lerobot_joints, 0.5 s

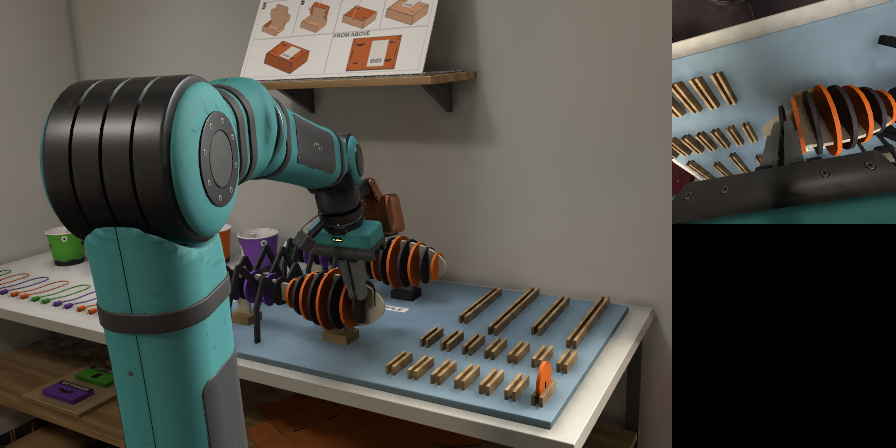R joints -21 -10 114 -5 62 21, 570 172 112, 26 1 -97, -3 100 0, 4. Camera -346 -433 475, 80 56 -22, 56 -83 -6
{"j1.pos": -20.6, "j2.pos": -10.4, "j3.pos": 113.9, "j4.pos": -5.4, "j5.pos": 62.3, "j6.pos": 20.7, "grip.pos": 3}

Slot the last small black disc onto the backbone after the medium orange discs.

{"j1.pos": -20.4, "j2.pos": -10.4, "j3.pos": 114.3, "j4.pos": -5.3, "j5.pos": 62.0, "j6.pos": 20.5, "grip.pos": 0}
